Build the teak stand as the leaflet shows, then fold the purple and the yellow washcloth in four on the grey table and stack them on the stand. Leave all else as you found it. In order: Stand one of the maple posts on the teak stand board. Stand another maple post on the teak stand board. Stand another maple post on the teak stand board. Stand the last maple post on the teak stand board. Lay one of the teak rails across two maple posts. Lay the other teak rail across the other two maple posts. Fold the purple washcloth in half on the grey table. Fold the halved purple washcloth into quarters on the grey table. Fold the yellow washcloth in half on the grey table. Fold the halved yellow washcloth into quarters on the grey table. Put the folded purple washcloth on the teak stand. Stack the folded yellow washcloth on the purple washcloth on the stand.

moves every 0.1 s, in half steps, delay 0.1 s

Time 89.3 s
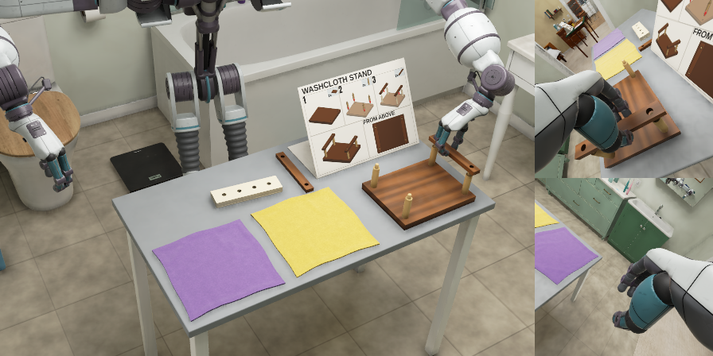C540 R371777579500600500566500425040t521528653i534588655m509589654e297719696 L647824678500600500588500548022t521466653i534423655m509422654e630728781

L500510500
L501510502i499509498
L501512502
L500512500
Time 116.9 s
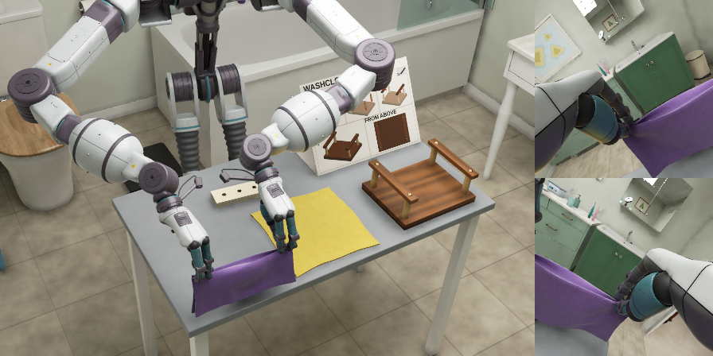C540 R464816536518592466543461419000t522547654i534566656m508566655e349757639 L513815562519592466457539582000t520453653i533436654m507434655e580749675

hold
hold
hold
hold
R491508515 L490508515498500501500
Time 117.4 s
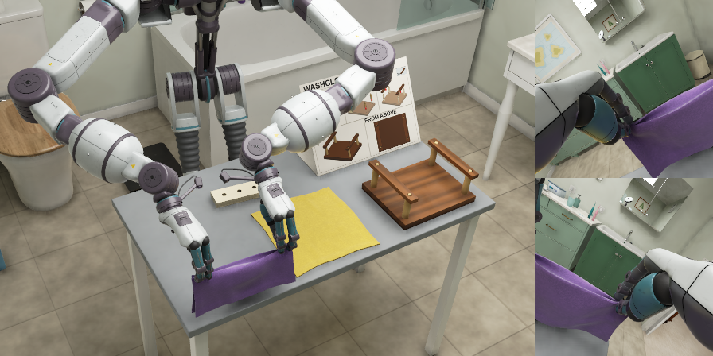C540 R464816536518592466543461419000t522547654i534566656m508566655e349757639 L513815562519592466457539582000t520453653i533436654m507434655e580749675

R480518532 L480516532
R470528551 L470526551500500500500e502516506
R466530559 L466528559e502516506
R464534566504500501500 L463532564504500501500e500520506
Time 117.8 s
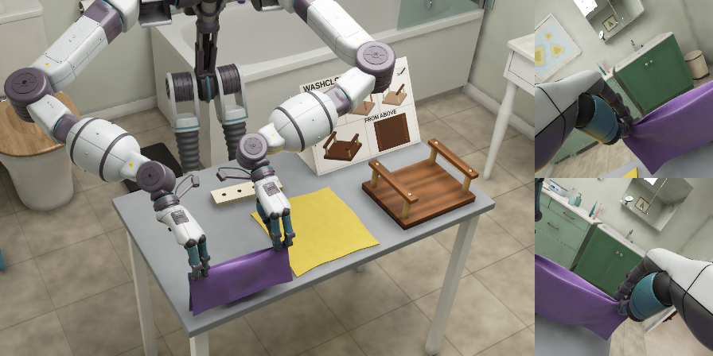C540 R461819542518592466544461419000t522547654i534566656m508566655e344759643 L510819568518592465457539581000t520453653i533436654m507434655e580751676

R464538566507500502500 L466538565507500502500e498524509
R467534563509500504500 L467536563510500506500e498522507
R469536562514500507500 L466536561514500507500e498522507
R466540561519500509500 L466540561519500509500e498524507
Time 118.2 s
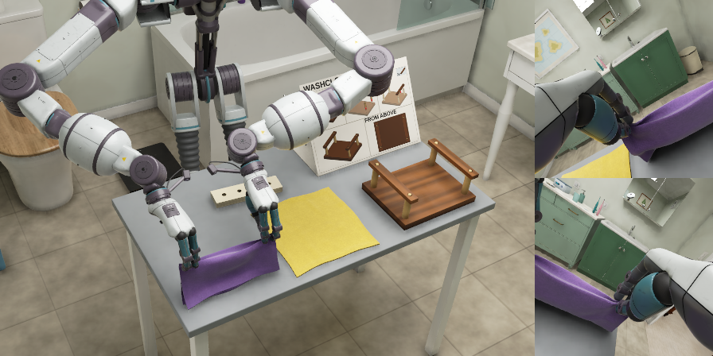C540 R454826556517594469544465417000t522547654i534566655m508566655e335759650 L502825581516594469456535583000t520453653i533437654m507434655e580756678

R468538558520500511500 L468540558522500511500e498520507
R471544555524500512500 L469544556524500512500e498522507
R472550551524500514500 L473552553524500512500e496526507
R475554546524500514500 L475556546524500512500e496528509
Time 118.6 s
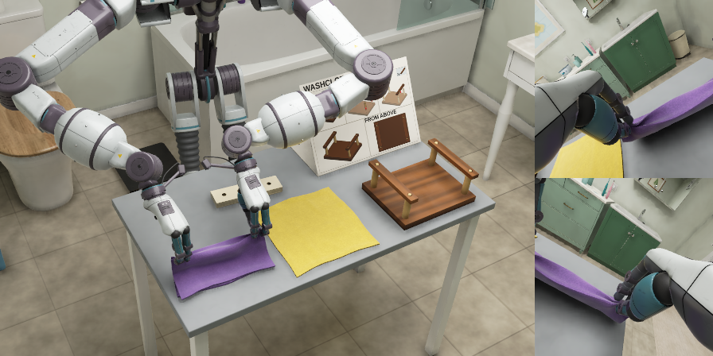C540 R447835569510598482546480413000t522546654i534566655m508566655e331756653 L495834595509598482454520587000t520453653i532437654m507434655e580760679

R478556541524500512500 L478556541522500513500e494528510
R484548533519500509500 L482550532517500510500e494526508
R487536522512498505500 L489536522510500506500e495518505
R492520510 L495520512505500503500
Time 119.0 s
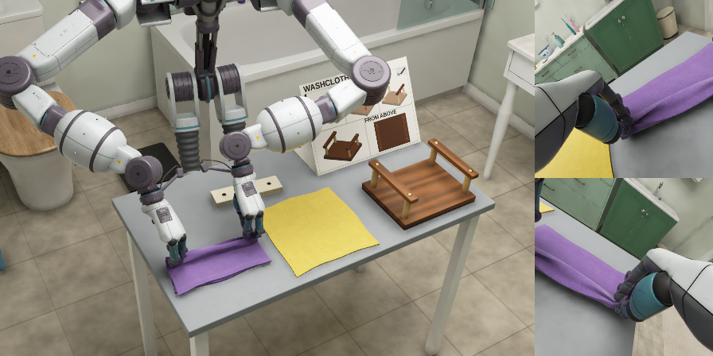C540 R442846578501600498547497412000t522546654i534566655m508565654e331756653 L490846604501600497454503589000t521450652i532440653m507434655e579766681

R497508503502500501500 L497506505
hold
hold
R500500500
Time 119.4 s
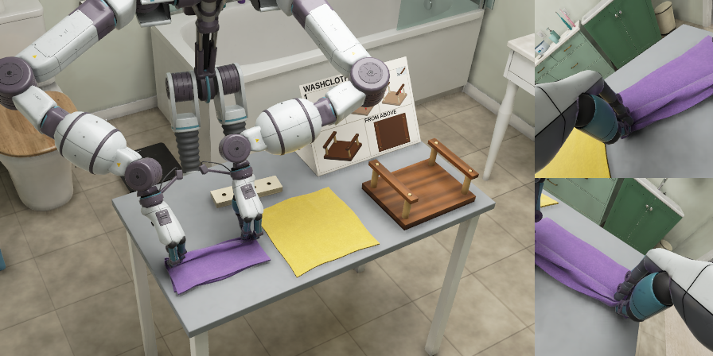C540 R441849580500600500547500412000t522546654i534566655m508565654e331756653 L489848605500600499454501589000t521450652i532440653m507434655e579768682

hold
hold
R498498501 L500498500
hold
hold
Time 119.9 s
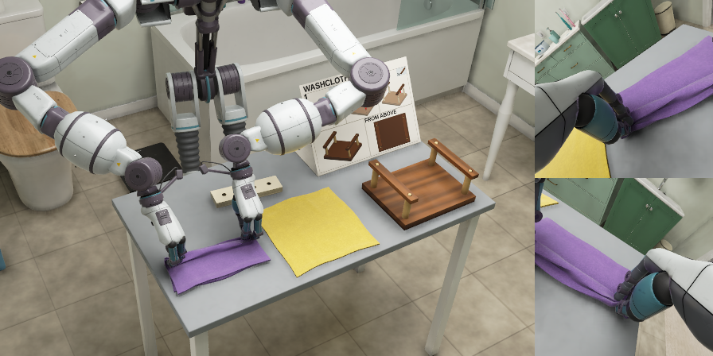C540 R441848580500600500547500412000t522546654i534566655m508565654e331756653 L489848605500600499454501589000t521450652i532440653m507434655e579768682

hold
Rt502529489 Lt503478491
Rt501517493i498495497m500497497 Lt502488495i500499499m501505496
Rt500496498i500511500m501513500 Lt501510501i502486502m502488499
Rt499480499i501526501m501524500 Lt501520501i502474502m501477499
Rt499477500i499520500m501523501 Lt500525502i503469503m500478500
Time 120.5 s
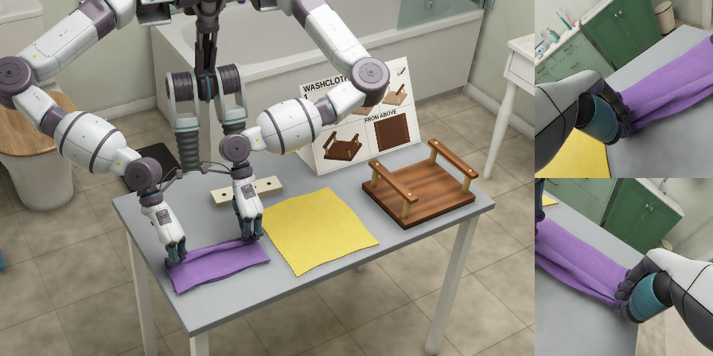C540 R441848580500600500547500412005t522546652i534571655m509571654e331756653 L489848605500600499454501589001t522452652i533432654m509428654e579767682

Ri499516499m500520500 Lt499520500i500478499m500484500
Rt500493500i499505499m500507500 Lt499509500i499492499m500495500
Rm500501500 Li499500499
Rm500497500 Li500502500
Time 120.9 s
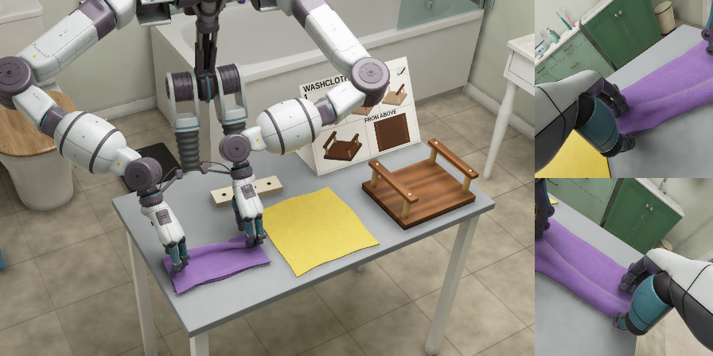C540 R441848580500600500547500412047t521525653i533591655m509594654e331756653 L489848605500600499454501589046t521475653i534407654m509409654e579767682

hold
R500498500t500499500i500501500m500501500 L499498498t500501500i500499500m500499500
R501484502t500498500i500502500 L501484498t500502500i500498500m500497500
R499470502 L501468496
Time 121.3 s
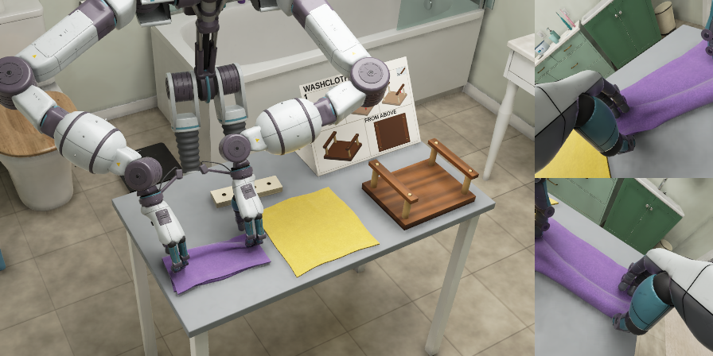C540 R441848580500600500547500412047t521525653i533592655m509592654e331756653 L489848605500600499454501589046t521475653i534408654m509409654e579767682

R499464504500498500500m500501500 L502462493
R501470510500494500500e492478500 L502466491502504499500
R505474511500488500500 L498470486501512502500
R509474510500480500500 L496470476501522502500e514468496
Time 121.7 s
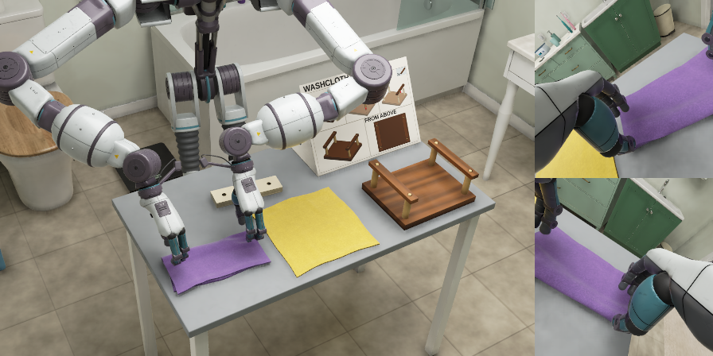C540 R441841581500600500549499413050t521523653i533593655m509593654e329753653 L490840604500600500456500590049t521477653i534407654m509406654e580764681

R512478513501470502500 L494474470501530502500e515464496
R516478514499464502500 L493474467499536502500e516464500
R517484516498462501500 L493480467499538504500e517472502
R519486518500462500500 L491484467499538504500e515474502
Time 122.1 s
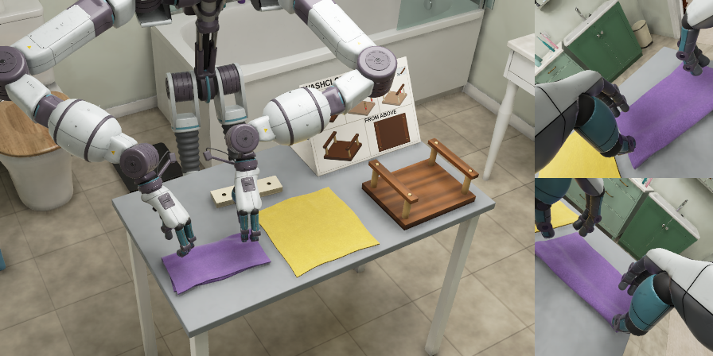C540 R444837584499600498567500426050t521523653i533593655m509593654e328748653 L488835598499600500477500597049t521477653i534407654m509406654e582758680

R519490516500462500500 L491488467499538504500e513478501
R520490513500462500500 L491488467499538504500e510476499
R518496514500462500500 L492494469501538504500e508478498
R518498514500460500500 L490498472501538504500e503480497
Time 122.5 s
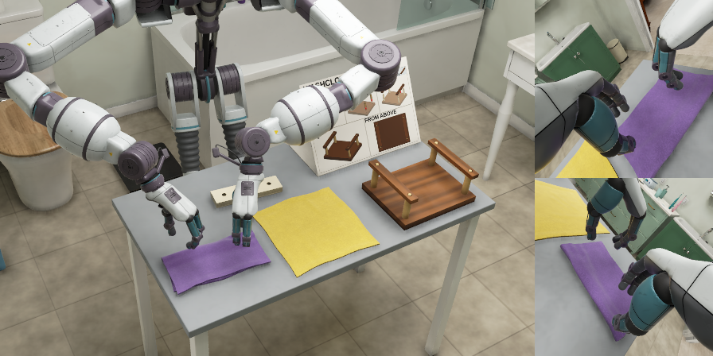C540 R448835587499600497585500447050t521523653i533593655m509593654e329745651 L486832591498600500504500600049t521477653i534407654m509406654e585752680

R520500511498460501500 L490500472499538504500e500480494
R520502511498462501500 L490500472499538504500
R520504511501462502500 L489504474501538504500
R521504509500462500500 L489504474501540504500
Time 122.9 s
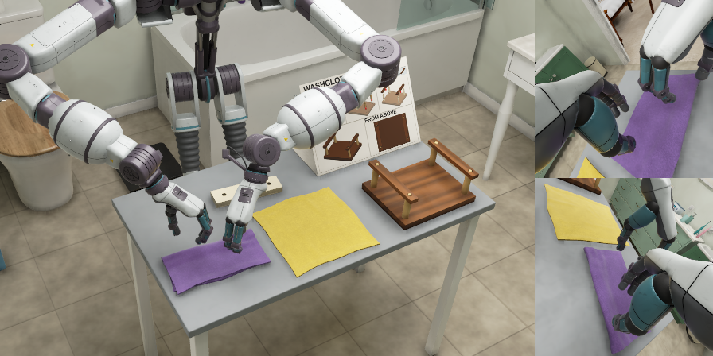C540 R452835590499600495596500473050t521523653i533593655m509593654e332744648 L484833586497600501532500595049t521477653i534407654m509406654e584748678

R523506508500462500500 L487506474501540504500
R519510507498462501500 L488510476501538504500e478484481
R520512507498462501500 L486512477501538504500e474490480
R520514505498462501500 L486512477501538504500
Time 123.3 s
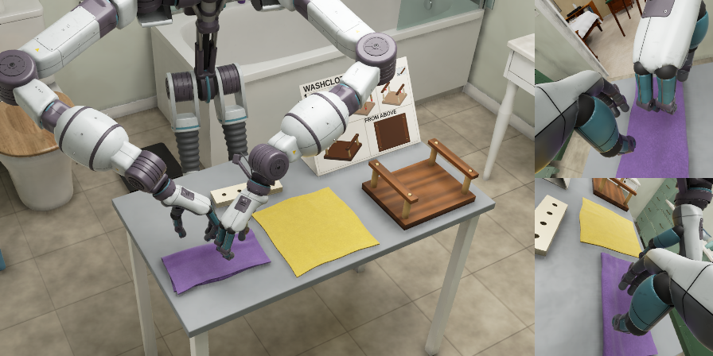C540 R456836592500600494600500501050t521523653i533593655m509593654e337746644 L481834581496600503557499582049t521477653i534407654m509406654e580744674

R522516505500462500500 L486520479501538504500
R519518503500462500500 L486522479501538504500
R520522505498462499500 L486524479502538501500
R519524503498466499500e538518480 L484528479502536501500
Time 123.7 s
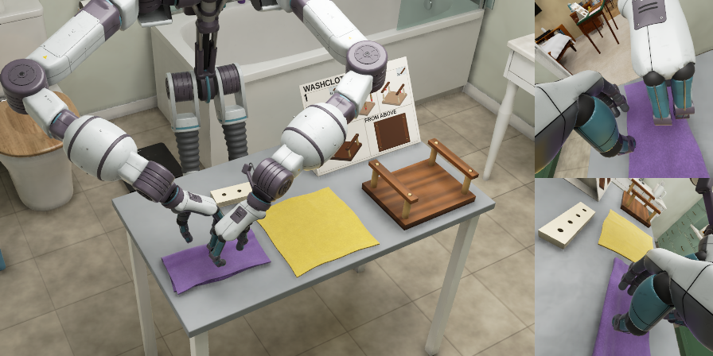C540 R460840593502600493596500529050t521523653i533593655m509593654e344751641 L478838576495600506577500563049t521477653i534407654m509406654e574749671

R515524502500472500500 L486528485501528502500
R514522498500480500500 L489528490500520500500
R510522499500490500500 L492528494500512500500e473518493
R508524500 L495530497500504500500e480514495
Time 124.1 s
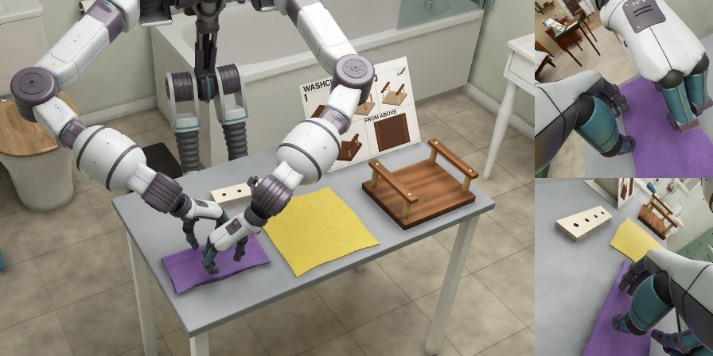C540 R464845593504600493589499546050t521523653i533593655m509593654e350755637 L475844573496600508588500548049t521477653i534407654m509406654e565758669

R502518499 L498520499
R499506498498500501500
R500500500
hold
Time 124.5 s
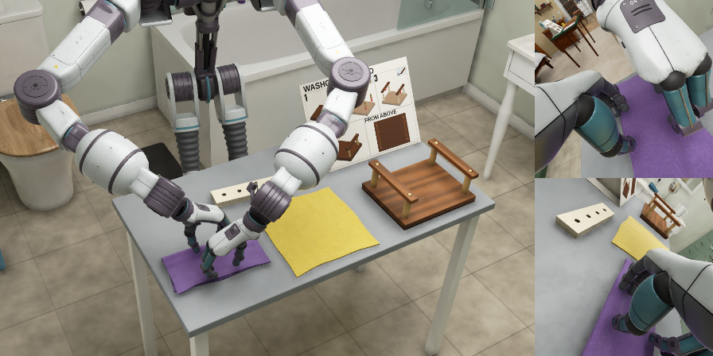C540 R464848593504600493589500546050t521523653i533593655m509593654e352756637 L475847573496600507588500547049t521477653i534407654m509406654e562760668

hold
hold
R500502500 L498502501
R497504503 L497504505
R497510505 L498510507
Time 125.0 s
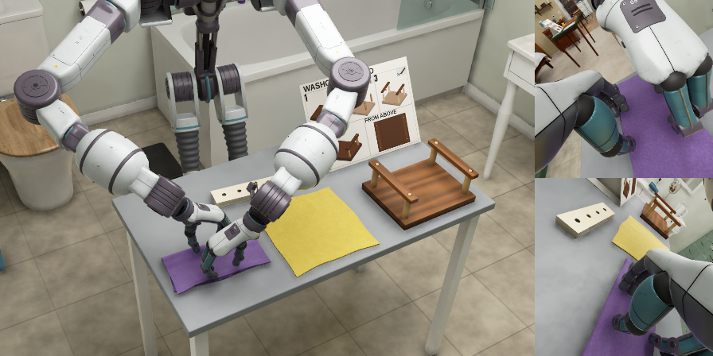C540 R464848593504600493589500546050t521523653i533593655m509593654e352756637 L475847573496600507588500547049t521477653i534407654m509406654e562760668

R499518502 L499518504
R500520500 L500520500
R502516499 L500514500
R502510499 L500508500499502498500
